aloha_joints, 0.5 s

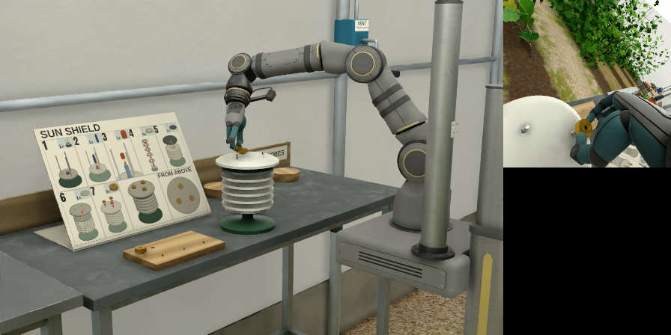R joints -12 28 13 73 31 84 -99, 429 255 1046, 0 0 -100, -47 88 0, 11, tips 14 22 90, 14 55 92, 6 37 53. Torso joints 516. Base. Camera -687 1350 1355, 68 -70 -22, -72 -70 0
[-0.213, 0.485, 0.227, 1.266, 0.542, 1.472, -1.720, 0.14, 0.014, 0.022, 0.090, 0.014, 0.055, 0.092, 0.006, 0.037, 0.053, 0.516, 0.000, 0.000, 0.000]

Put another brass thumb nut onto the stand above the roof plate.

[-0.213, 0.491, 0.228, 1.288, 0.542, 1.447, -1.735, 0.00, 0.014, 0.028, 0.088, 0.016, 0.047, 0.088, 0.006, 0.037, 0.053, 0.516, 0.000, 0.000, 0.000]
